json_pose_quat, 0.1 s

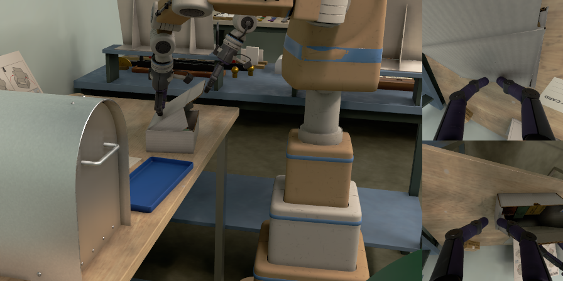R 358 -144 131, 45 17 -88, -13 98 12, 14, tips 0 -16 145, 0 15 146. L 463 44 111, 13 -40 -91, -2 92 -40, 14, tips 0 15 146, 0 -15 147. Base. Camera 69 1610 580, 15 -93 -33, -99 -16 2
{"right": {"position": [0.358, -0.144, 0.131], "rotation": [0.235, -0.050, 0.968, 0.076], "gripper": 0.014, "thumb": [0.000, -0.016, 0.145], "index": [0.000, 0.015, 0.146]}, "left": {"position": [0.463, 0.044, 0.111], "rotation": [0.059, -0.022, 0.977, -0.204], "gripper": 0.014, "thumb": [0.000, 0.015, 0.146], "index": [0.000, -0.015, 0.147]}, "base": [0.000, 0.000, 0.000]}

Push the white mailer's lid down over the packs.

{"right": {"position": [0.350, -0.142, 0.131], "rotation": [0.176, -0.046, 0.980, 0.077], "gripper": 0.015}, "left": {"position": [0.456, 0.045, 0.099], "rotation": [0.058, -0.022, 0.977, -0.203], "gripper": 0.017, "thumb": [0.000, 0.019, 0.147]}}
